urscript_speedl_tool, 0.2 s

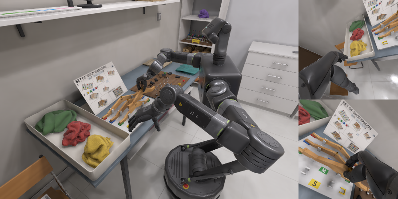R -52 609 1008, 0 100 0, -84 0 55, 9, tips 15 35 124, 24 59 125, 7 58 126, -10 42 56, -22 42 51. L -18 512 524, 0 100 0, 99 0 -17, 96, tips 15 12 123, 21 -106 124, 4 -106 125, -13 -107 122, -28 -104 102. Base. Camera 806, 0 57 82, 100 0 0

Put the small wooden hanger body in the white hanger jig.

speedl(in_tool([0.163, -0.108, 0.093, 0.00, 0.00, 0.00]), a=5) # right
rq_move(255) # right
set_thumb([0.000, 0.000, 0.000]) # right
set_index([0.000, 0.000, 0.000]) # right
set_middle([0.000, 0.000, 0.000]) # right
set_ring([0.000, 0.000, 0.000]) # right
set_little([0.000, 0.000, 0.000]) # right
speedl(in_tool([0.000, 0.000, 0.000, 0.00, 0.00, 0.00]), a=5) # left
rq_move(0) # left
set_thumb([0.000, 0.000, 0.000]) # left
set_index([0.000, 0.000, 0.000]) # left
set_middle([0.000, 0.000, 0.000]) # left
set_ring([0.000, 0.000, 0.000]) # left
set_little([0.000, 0.000, 0.000]) # left
set_base([0.000, 0.000, 0.00])
